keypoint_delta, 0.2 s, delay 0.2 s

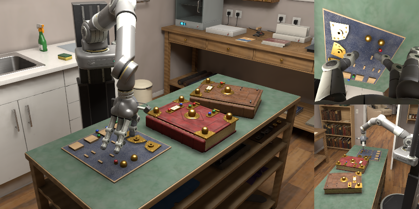R -117 648 1111, 0 100 1, -46 1 -89, 44, tips 0 -35 176, 30 122 160, 0 32 178, -30 119 162. Base. Camera 1616, 0 42 91, 100 0 0

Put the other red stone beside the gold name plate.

R457537455493499497507499501t500500500i500504496m500500500r500506494 B500500500
